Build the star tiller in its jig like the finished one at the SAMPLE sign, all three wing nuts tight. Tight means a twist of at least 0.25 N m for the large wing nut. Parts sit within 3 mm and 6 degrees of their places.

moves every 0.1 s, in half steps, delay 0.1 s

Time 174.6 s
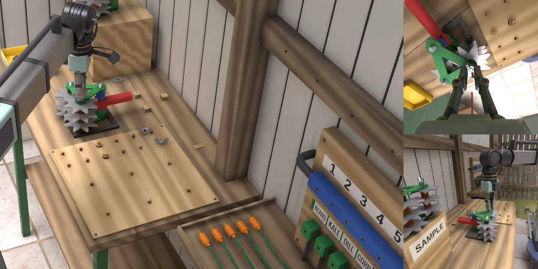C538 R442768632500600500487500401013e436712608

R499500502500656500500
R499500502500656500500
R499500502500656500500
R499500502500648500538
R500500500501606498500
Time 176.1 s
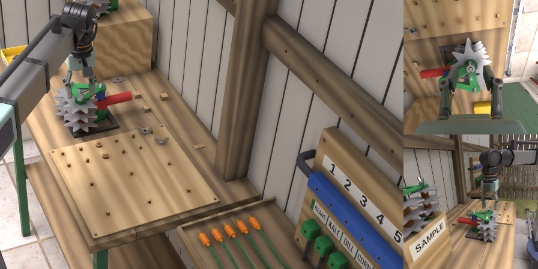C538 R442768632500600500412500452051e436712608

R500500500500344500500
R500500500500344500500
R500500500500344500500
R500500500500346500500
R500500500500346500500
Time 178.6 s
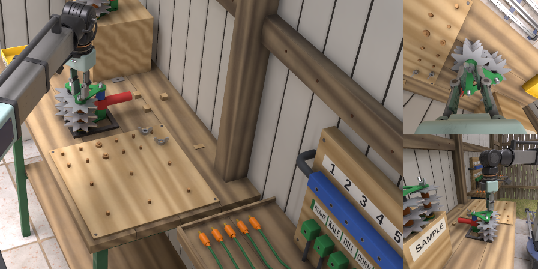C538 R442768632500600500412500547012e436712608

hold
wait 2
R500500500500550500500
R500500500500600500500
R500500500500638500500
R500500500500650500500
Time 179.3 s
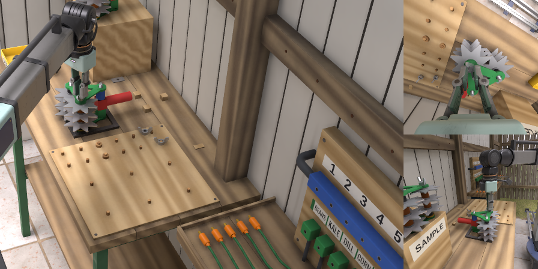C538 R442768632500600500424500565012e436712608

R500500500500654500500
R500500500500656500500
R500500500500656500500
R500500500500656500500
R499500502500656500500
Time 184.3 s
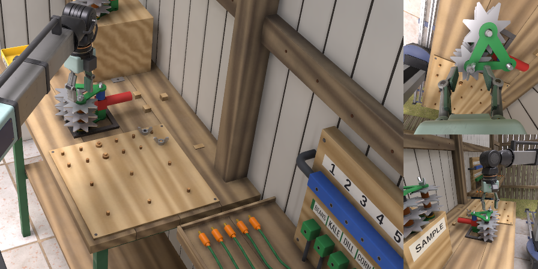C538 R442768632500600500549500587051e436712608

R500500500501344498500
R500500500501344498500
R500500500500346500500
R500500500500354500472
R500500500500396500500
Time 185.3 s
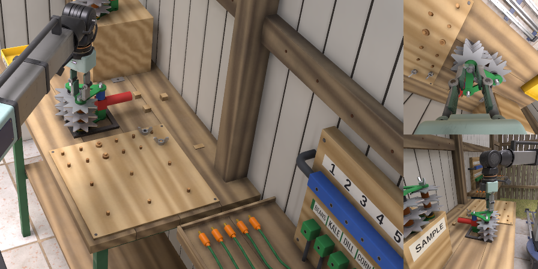C538 R442768632500600500411500547023e436712608

hold
R500500500500542500500
R500500500500584500500
R500500500500616500500
R500500500500626500500
R500500500500628500500
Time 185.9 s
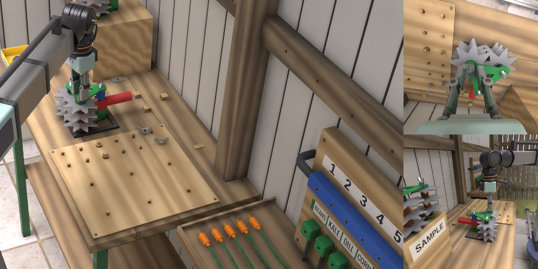C538 R442768632500600500441500581023e436712608

R500500500500630500500
R500500500500630500500
R500500500500630500500
R500500500500630500500
R500500500500628500500
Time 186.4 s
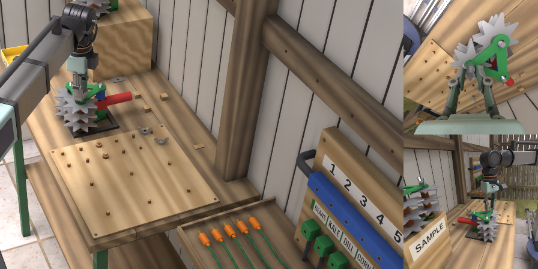C538 R442768632500600500530500595023e436712608

R499500502500616500500
R499500502500602500500
R499500502500592500500
R499500502500584500500
R500500500500570500500
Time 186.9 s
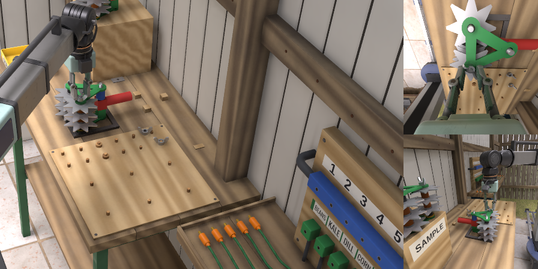C538 R442768632500600500589500546023e436712608

R502500501500552500500
R502500501500540500500
R502500501500534500500
R500500500500532500500
R499500502500532500500
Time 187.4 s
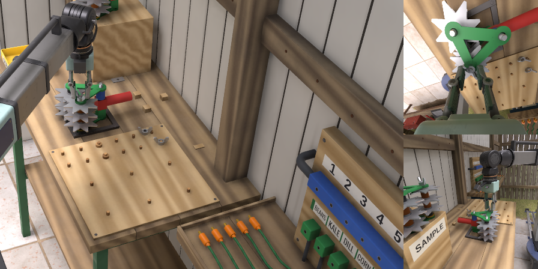C538 R442768632500600500599500512024e436712608

R499500502500532500500
R501500503500534500500
R502500501500534500500
R502500501500532500500
R502500501500526500500
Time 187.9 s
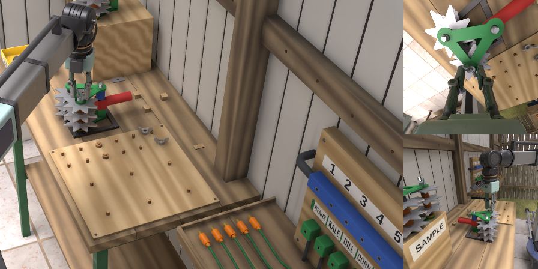C538 R442768632500600499599500489024e436712608

R500500500500520500500
R502500501501516498500
R502500501501514498500
R502500501501514498500
R503500499500514500500
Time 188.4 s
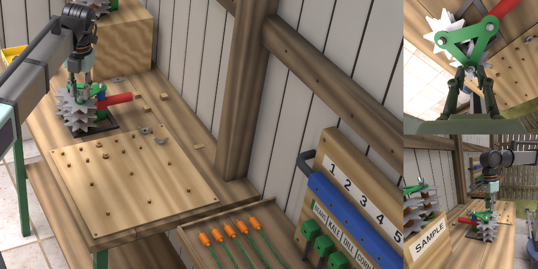C538 R442768632500600500597500477025e436712608

R503500499500514500500
R503500499500514500500
R503500499500514500500
R503500499500514500500
R503500499500514500500
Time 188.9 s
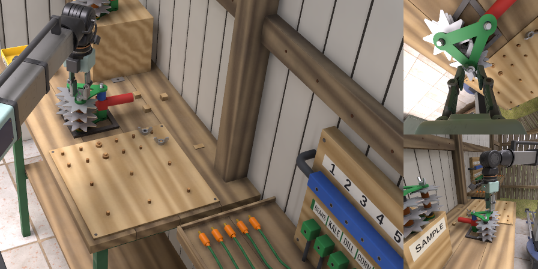C538 R442768632500600500595500470025e436712608

R503500499500514500500
R503500499500514500500
R503500499501514498500
R503500499501514498500
R503500499501514498500
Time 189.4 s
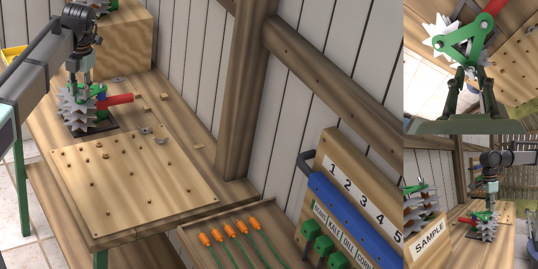C538 R442768632500600500593500463026e436712608

R503500499500514500500
R503500499500516500500
R503500499500520500500
R500500500500498500500
hold
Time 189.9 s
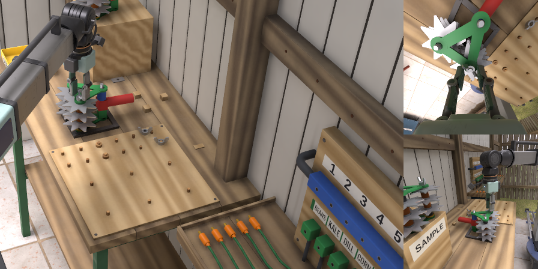C538 R442768632500600500589500455026e436712608

hold
hold
hold
R503500499500468500505
R503498499500444500500
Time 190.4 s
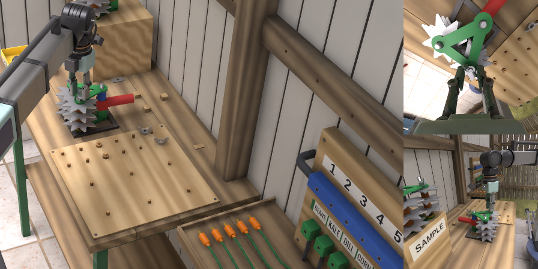C538 R442768632500600500591500459025e435712608

R503486499500474500500
R504472500500522500500
R518464501
R539468499500516500525
R572488498500488500500
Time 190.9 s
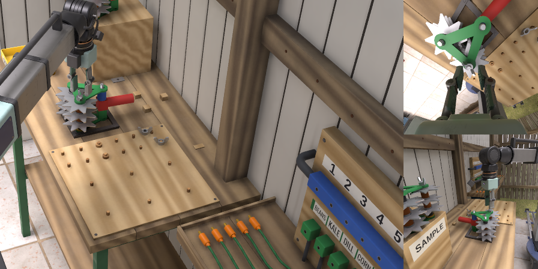C538 R444764632500600500593500464033e436709608

R597512499500470500500
R613538498500462500500
R617556499500458500500
R616568498501458498500
R615572499501460498500
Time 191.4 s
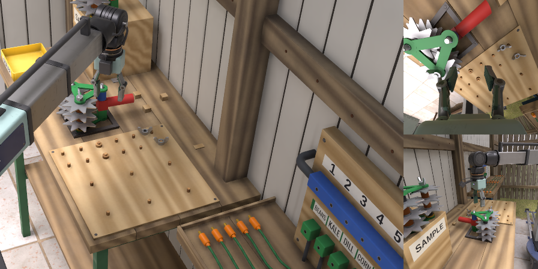C538 R464769632499600500599501485055e453712609

R610572499499462497500
R603566500498464499500
R581552499500470500500
R557536500500478500500
R530520499
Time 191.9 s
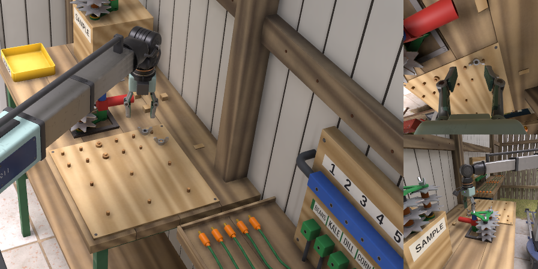C538 R485783632499600500599501511055e473724610

R514510499
hold
hold
hold
R499506497
R499516497
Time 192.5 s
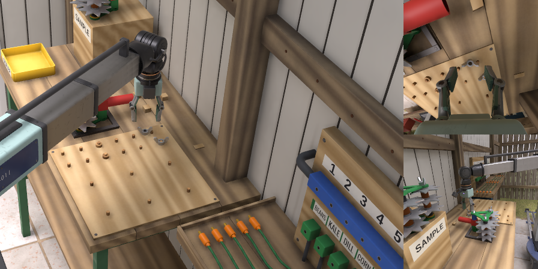C538 R488785632500600500599500514055e477726610

R498530495
R500542496501500498500
R499542497
R499534497
R500518500
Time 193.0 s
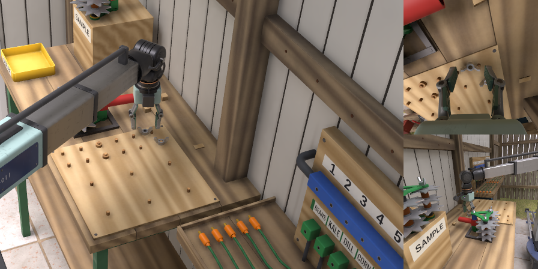C538 R488791631500600500599500514055e476732609

R500508500
hold
R500502500500500500475
hold
R500500500
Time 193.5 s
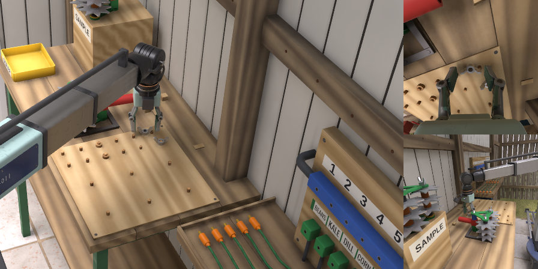C538 R488793631501600500599499514053e476734609

hold
hold
hold
R500484500
R497468501
R492442502500492500500
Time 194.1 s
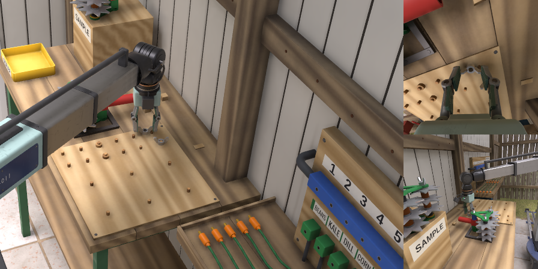C538 R488792631501600500599499514042e476734609

R481426505500482500500
R461424513500464500500
R444430519500446500500
R432438524500434500500
R428440527500430500500
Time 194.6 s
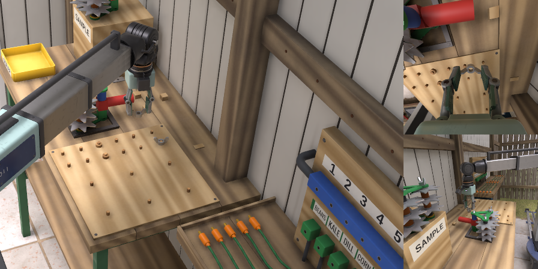C538 R481778633501600500593499536042e471722610

R426442526500428500500
R425442527500428500500
R425446527500428500500
R426452526499428502500
R426464526499428502500
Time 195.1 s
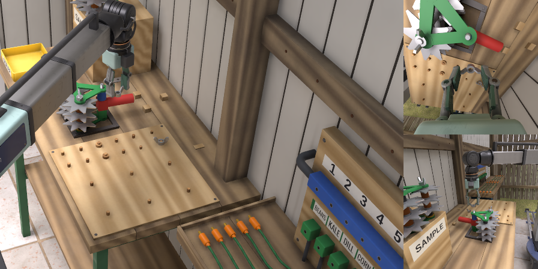C538 R466766639501600501563499578042e458711615

R428476527500428500500
R426488526500428500500
R426496526500428500500
R426498526500428500500
R426500526500428500500
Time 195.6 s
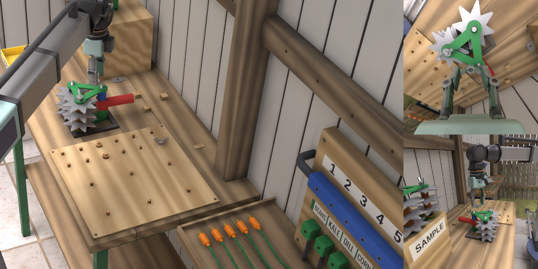C538 R450762644500600500515500599042e444706619

R428500527500428500500
R431500526500432500500
R443500521500444500500
R458500514502460501500
R477500508502476501500
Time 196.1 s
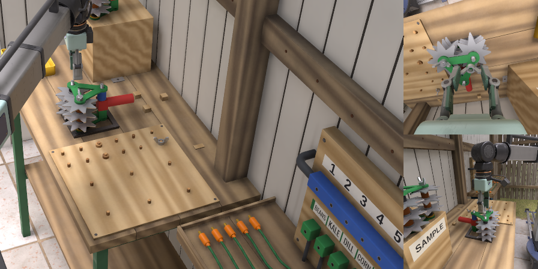C538 R436762649501600500468500595042e432706624

hold
R497500501
hold
hold
R500506500
R500514500
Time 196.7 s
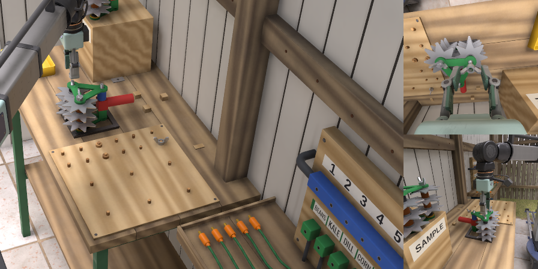C538 R434762650500600501461499592042e429706625

R500520500497500501500
R498524499
R498522499
R500518500
R500510500
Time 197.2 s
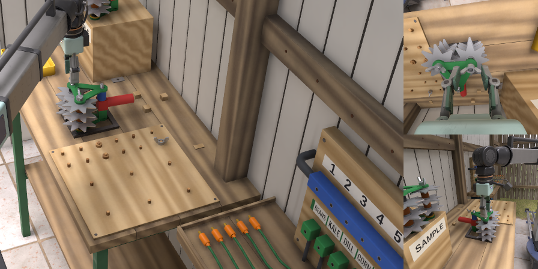C538 R434766650500600500461500592042e429710625

R500506500
hold
hold
R500502500501548498508
R500502500501594498500
R500502500501632498500
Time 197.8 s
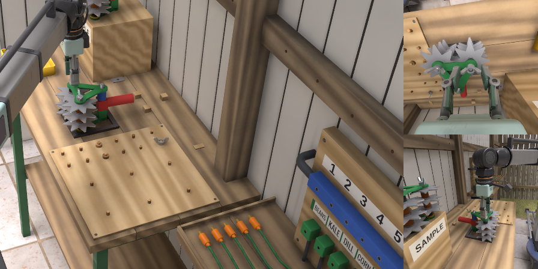C538 R434767650500600500465500594042e429711625

R500502500500644500500
R500502500502646501500
R500502500502646501500
R498502499500646500500
R498502499500648500500
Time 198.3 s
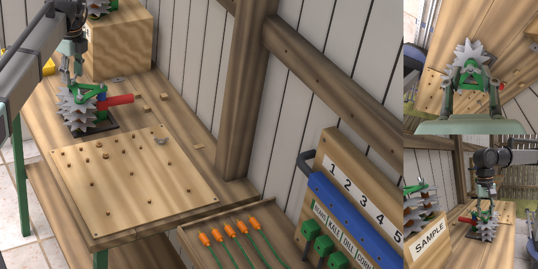C538 R434767650500600501560499580043e429711625

R498502499500648500500
R500502500500648500500
R500500500500646500500
R498500499500646500500
R498500499500646500500
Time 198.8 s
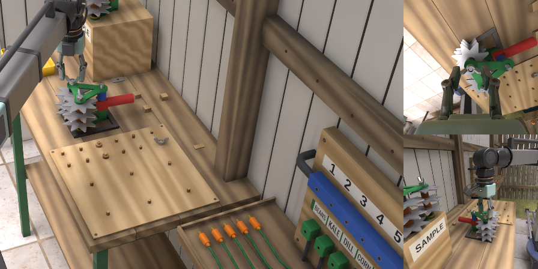C538 R434767650501600500599499487043e429711625

R498500499500648500500
R498500499500648500500
R498500499502648501500
R498500499502646501500
R498500499502646501500
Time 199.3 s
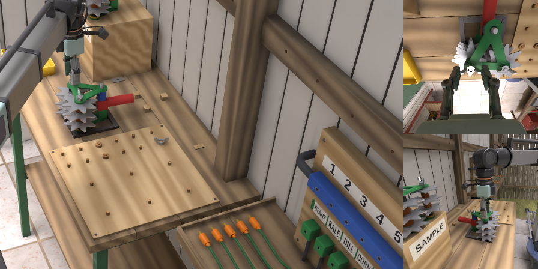C538 R434767650501600499537499407043e429711626

R498500499500646500500
R498500499500648500500
R498500499500648500500
R498500499502648501500
R498500499502646501500
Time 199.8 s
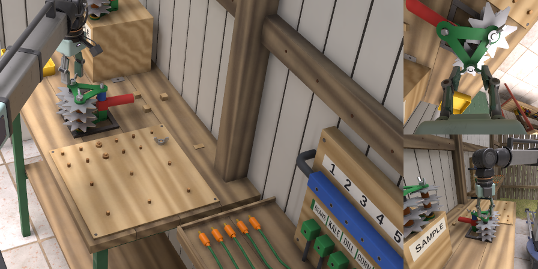C538 R434767650500600499437500423043e429711626

R500500500500638500510
R500500500500600500508
hold
R500500500500520500500
R500500500500496500500
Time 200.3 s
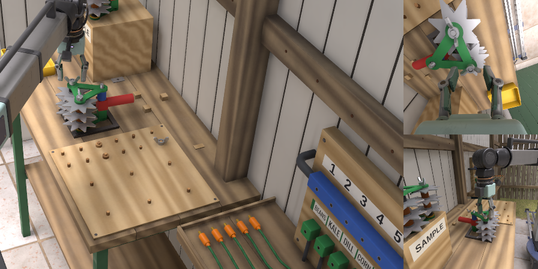C538 R434767650500600500400500496051e429711625

R500500500500452500500
R500500500500404500500
R500500500500368500500
R500500500500354500500
R500500500500350500500
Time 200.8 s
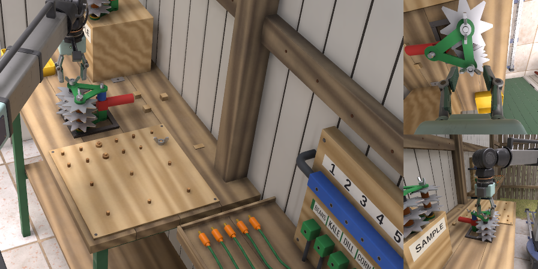C538 R434767650500600500410500457051e429711625

R500500500500348500500
R500500500500348500500
R500500500500348500500
R500500500500348500500
R500500500500348500500
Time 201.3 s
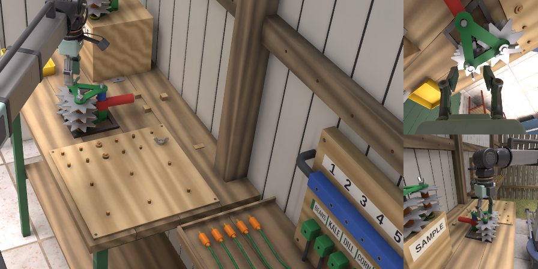C538 R434767650500600500497500400051e429711625

R500500500500348500500
R500500500500350500500
R500500500500350500500
R500500500500348500500
R500498500500348500500
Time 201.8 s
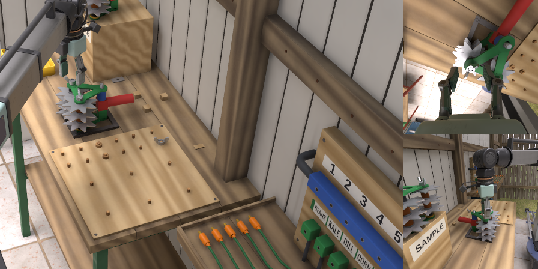C538 R434767650500600500587500451051e429711625

R500498500498348499500
R500500500498348499500
R499500502500356500461
R500500500500396500500
hold
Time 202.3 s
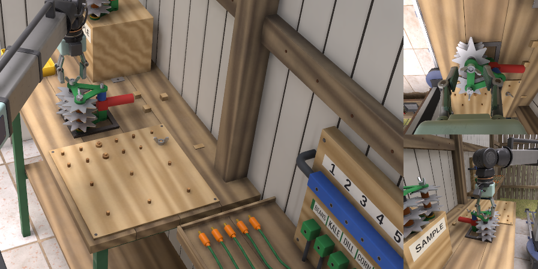C538 R434767650500600500583500555051e429711625

R500500500500480500500
hold
hold
hold
hold
R500500500500550500500
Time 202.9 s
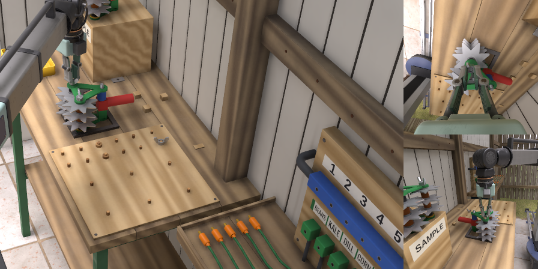C538 R434767650500600500567500574012e429711625

R500500500500598500500
R500500500500636500500
R500500500500648500500
R500500500500652500500
R500500500500652500500
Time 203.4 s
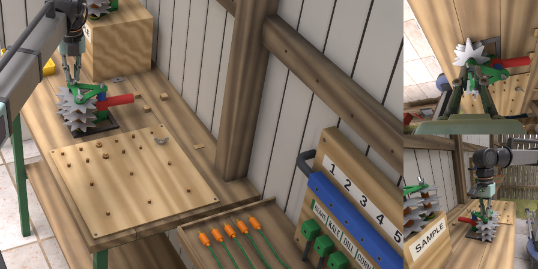C538 R434767650500600500598500519012e429711625

R501500498500652500500
R499500497500652500500
R498500499500652500500
R498500499500652500500
R500500500500652500500
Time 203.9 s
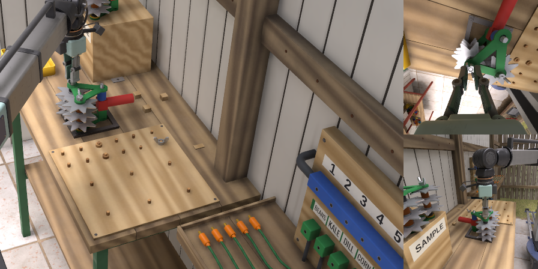C538 R434767650500600500561500421012e429711625

R500500500500652500500
R500500500500652500500
R500500500501652498500
R500500500501652498500
R500500500501652498500
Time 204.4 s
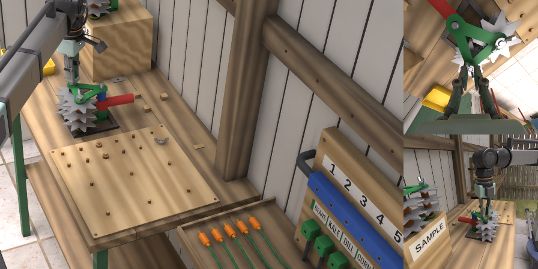C538 R434767650500600499458499409012e429711626

R500500500502652501500
R500500500502644501538
R500500500500604500500
hold
R500500500500520500500
